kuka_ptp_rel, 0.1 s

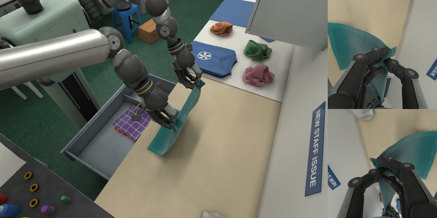R joints 120 21 -110 93 -67 -3 -16, 679 -77 1078, 54 4 -84, -84 4 -54, 0, tips 0 -3 142, 23 -3 142, 0 14 147, -23 1 144. L joints 120 29 -110 97 -68 -3 -21, 674 127 1075, 53 -4 -85, 85 3 53, 2, tips 0 10 145, 23 4 144, 0 -10 148, -23 1 144. Torso joints 693. Base. Camera 832 -357 1592, -32 49 -81, 87 49 -4

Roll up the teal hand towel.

R: PTP_REL {A1 1.05, A2 -0.12, A3 -0.59, A4 -0.15, A5 0.66, A6 -0.12, A7 -0.06}
L: PTP_REL {A1 0.56, A2 -0.16, A3 0.19, A4 -0.33, A5 -0.04, A6 -0.53, A7 0.00}
L: GRIP(0.0)
